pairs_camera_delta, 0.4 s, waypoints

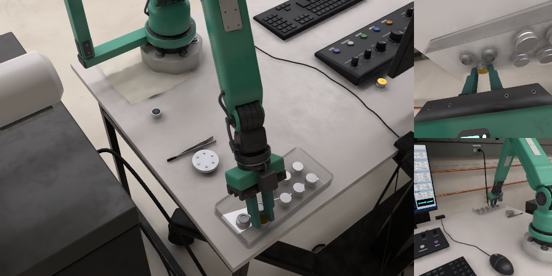R 111 160 854, 18 92 36, 83 -34 45, 24. Camera 781, 1 -64 -77

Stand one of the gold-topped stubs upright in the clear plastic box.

position x=+0 y=+0 z=+0 grip=+15
